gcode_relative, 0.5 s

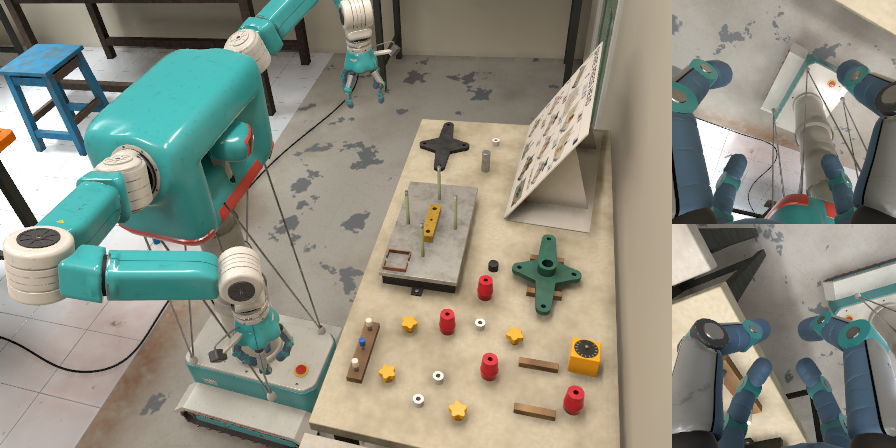R 395 -449 124, -1 -1 -100, -47 89 0, 31, tips 0 -22 123, 23 0 123, 0 23 123, -23 0 123. L 338 318 213, -1 0 -100, 95 -32 -1, 95, tips 0 54 123, 54 0 123, 0 -54 123, -54 0 123. Base. Camera 831 -968 983, -33 68 -66, 93 34 -13

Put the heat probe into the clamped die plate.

T1 G91 G1 X0.5 Y0.5 Z-0.1 A0.0 B0.0 C0.5 S31.9
T2 G91 G1 X0.4 Y0.4 Z-0.3 A0.0 B0.0 C0.0 S95.2
M100 (base) 5.3 -9.3 14.7
